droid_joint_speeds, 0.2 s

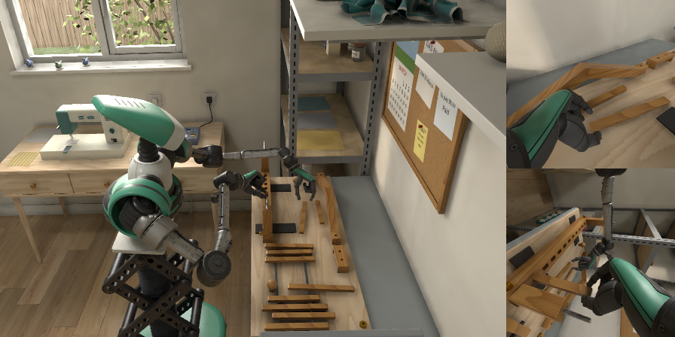R joints 60 26 -63 129 28 -72 -20, 434 81 213, 78 0 -63, 0 100 0, 8, tips 15 29 124, 16 61 125, 6 44 68, -10 42 60, -21 41 55. L joints 45 41 -27 67 80 -61 -3, 616 281 47, -8 -49 -87, -99 17 0, 23, tips 15 -20 124, 15 -73 125, 7 -43 75, -10 -40 66, -21 -39 59. Torso joints 280. Base. Camera 425 -1316 1185, -2 85 -52, 100 0 -3

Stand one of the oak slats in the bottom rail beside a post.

[-0.04, 0.02, -0.03, -0.01, -0.05, 0.05, 0.00, 1.00, 0.000, 0.000, 0.000, 0.000, 0.000, 0.000, 0.000, 0.000, 0.000, 0.000, 0.000, 0.000, 0.000, 0.000, 0.000, 0.00, 0.00, 0.00, 0.00, 0.00, 0.00, 0.00, 0.76, 0.000, 0.000, 0.000, 0.000, 0.000, 0.000, 0.000, 0.000, 0.000, 0.000, 0.000, 0.000, 0.000, 0.000, 0.000, 0.000, 0.000, 0.000, 0.00]
